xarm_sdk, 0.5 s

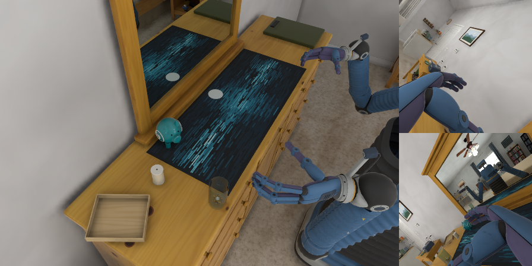R 528 -34 323, 2 100 -6, 100 -1 4, 116, tips 15 -27 139, 23 111 142, 6 111 142, -11 111 137. L 499 605 442, 98 -19 1, -19 -98 -3, 116, tips 15 27 139, 23 -111 142, 6 -111 142, -11 -112 137. Camera 442 1054 999, 34 -57 -74, -85 -52 1
right.set_servo_cartesian([528.4, -34.1, 322.9, 146.9, -85.9, 122.3])
right.set_gripper_position(850)
right.move_thumb(15.0, -27.0, 138.7)
right.move_index(23.0, 110.7, 142.2)
right.move_middle(6.1, 110.9, 142.1)
right.move_ring(-10.5, 111.5, 137.5)
left.set_servo_cartesian([499.4, 604.9, 441.6, -71.1, -87.9, -119.9])
left.set_gripper_position(850)
left.move_thumb(15.1, 26.8, 138.8)
left.move_index(23.1, -110.9, 142.2)
left.move_middle(6.0, -110.8, 142.1)
left.move_ring(-10.5, -111.5, 137.5)

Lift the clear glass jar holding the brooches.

right.set_servo_cartesian([529.2, -34.3, 320.9, 147.8, -86.0, 121.3])
left.set_servo_cartesian([500.3, 605.5, 440.0, -71.5, -88.0, -119.3])
